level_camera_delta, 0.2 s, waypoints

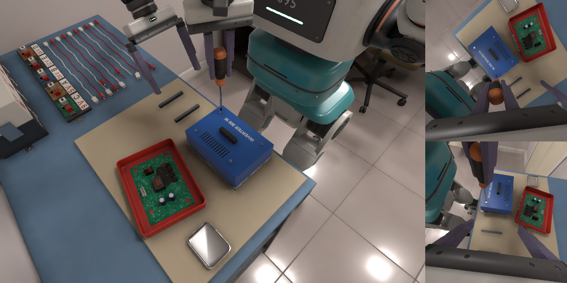R -120 442 527, 34 87 -37, -74 0 -67, 127. L -1 385 474, 0 100 -1, -98 0 -20, 29. Base. Camera 614, -4 82 57, 100 5 0

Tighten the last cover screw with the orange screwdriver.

L500501500500499500471 B500500500
